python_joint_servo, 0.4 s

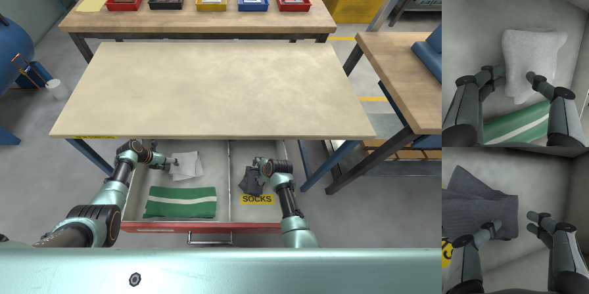R joints 1 -6 78 4 -56 -3, 503 -162 690, 40 14 -91, 92 -3 40, 42, tips 0 -32 146, 12 27 147, -12 27 147. L joints 20 10 49 41 -64 71, 537 231 680, 20 -44 -88, -4 -90 44, 35, tips 0 27 145, 12 -25 147, -12 -25 147. Torso joints 762. Base. Head 0 58. Camera 122 1 1509, 53 0 -85, 0 -100 0
right.servo_j([0.015, -0.101, 1.364, 0.062, -0.970, -0.044])
right.gripper.move(0.042)
right.move_thumb(0.000, -0.032, 0.146)
right.move_index(0.012, 0.027, 0.147)
right.move_middle(-0.012, 0.027, 0.147)
left.servo_j([0.347, 0.174, 0.859, 0.709, -1.111, 1.235])
left.gripper.move(0.035)
left.move_thumb(0.000, 0.027, 0.145)
left.move_index(0.012, -0.025, 0.147)
left.move_middle(-0.012, -0.025, 0.147)
torso.move(0.762)
base.move(0.000, 0.000, 0.000)
head.move(0.001, 1.013)

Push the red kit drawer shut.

right.servo_j([-0.038, -0.109, 1.565, 0.065, -1.120, -0.040])
right.move_thumb(0.000, -0.030, 0.146)
right.move_index(0.012, 0.028, 0.147)
right.move_middle(-0.012, 0.028, 0.147)
left.servo_j([0.294, 0.221, 1.010, 0.722, -1.193, 1.248])
left.move_thumb(0.000, 0.026, 0.145)
